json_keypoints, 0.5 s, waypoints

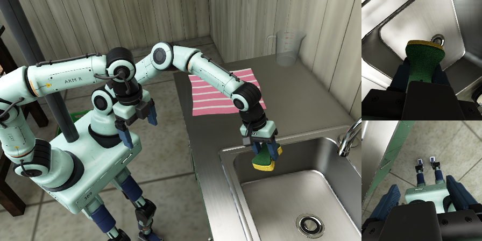R 296 31 1154, 0 0 -100, 0 -100 0, 94. L 585 267 988, 35 3 -94, 94 2 35, 44. Camera 792 -337 1733, -50 54 -68, 80 59 -12
{"right": {"points": [295.4, 31.5, 1274.4, 295.6, 88.5, 1154.4, 295.5, -25.5, 1154.5]}, "left": {"points": [543.2, 263.9, 1100.7, 614.6, 267.7, 999.3, 554.8, 266.1, 977.1]}}

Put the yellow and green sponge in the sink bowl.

{"right": {"points": [295.6, 31.4, 1274.4, 295.7, 88.4, 1154.4, 295.6, -25.6, 1154.4]}, "left": {"points": [613.2, 262.7, 1027.2, 698.9, 275.1, 938.5, 645.9, 267.9, 907.8]}}
